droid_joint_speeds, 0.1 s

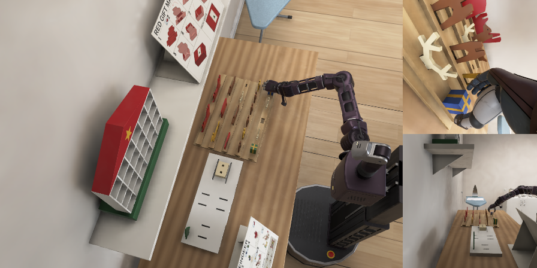R joints 100 83 -126 92 37 -42 39, 459 -546 60, -5 -50 -87, 99 -10 0, 49, tips 13 9 104, 18 70 105, 3 70 105, -10 71 103, -23 72 92. Torso joints 653. Base. Camera 475 559 1794, 16 -40 -90, -97 -22 -8

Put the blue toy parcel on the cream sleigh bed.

[-0.03, 0.00, 0.00, 0.02, -0.05, 0.00, 0.06, 0.39, 0.000, 0.000, 0.000, 0.000, 0.000, 0.000, 0.000, 0.000, 0.000, 0.000, 0.000, 0.000, 0.000, 0.000, 0.000, 0.000, 0.000, 0.000, 0.00]
